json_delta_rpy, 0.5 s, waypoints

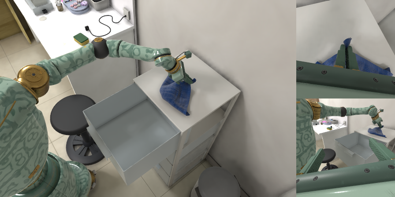R 449 -51 1057, -34 94 -8, 91 35 22, 110. L 612 639 938, 59 30 -75, 44 -90 -1, 4. Camera 716 -85 1738, -24 55 -80, 91 41 0

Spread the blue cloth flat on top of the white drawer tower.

{"right": {"position": {"x": 0.1, "y": 0.1, "z": -0.1}}, "left": {"position": {"x": 26.6, "y": 16.8, "z": 0.3}, "rotation": {"roll": 3.1, "pitch": -5.3, "yaw": 2.6}, "grip": 0.00}}
